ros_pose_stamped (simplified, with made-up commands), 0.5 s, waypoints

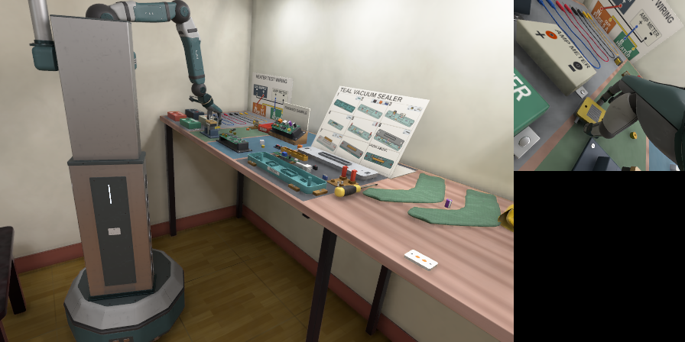R 340 -474 26, -1 -1 -100, 50 -87 0, 29, tips 15 16 124, 15 74 125, 7 45 62. Base. Camera -1377 -273 428, 90 -24 -36, -24 -97 6
pose: {position: {x: 0.3402, y: -0.4745, z: 0.0264}, orientation: {x: 0.966, y: 0.257, z: -0.004, w: 0.003}}
gripper: {position: 0.0290}
thumb: {thumb_x: 0.0149, thumb_y: 0.0156, thumb_z: 0.1244}
index: {index_x: 0.0151, index_y: 0.0744, index_z: 0.1252}
middle: {middle_x: 0.0067, middle_y: 0.0449, middle_z: 0.0623}
base: {forward: 0.0000, left: 0.0000, turn_left: 0.000}

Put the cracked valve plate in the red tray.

pose: {position: {x: 0.3259, y: -0.4716, z: 0.1324}, orientation: {x: 0.961, y: 0.241, z: 0.032, w: 0.132}}
gripper: {position: 0.0357}
thumb: {thumb_x: 0.0150, thumb_y: 0.0118, thumb_z: 0.1244}
index: {index_x: 0.0150, index_y: 0.0812, index_z: 0.1252}
middle: {middle_x: 0.0067, middle_y: 0.0438, middle_z: 0.0732}
